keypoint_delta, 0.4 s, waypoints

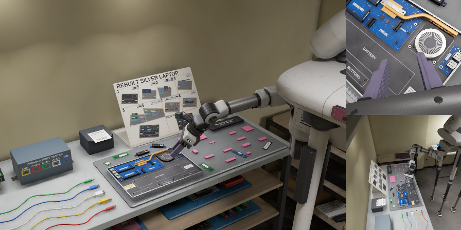R 5 875 1447, -59 80 8, 13 0 99, 42. Base. Camera 962, 0 44 90, 100 0 0

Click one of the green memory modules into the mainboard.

R577510468499501566550503547 B500500500
